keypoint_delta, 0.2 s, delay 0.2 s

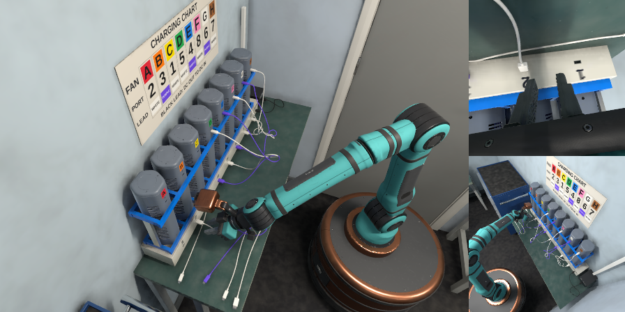R -90 971 508, -75 65 13, -16 1 -99, 26. Camera 1833, 0 75 66, 100 0 0

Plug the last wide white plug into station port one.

R518472470496514428533514430
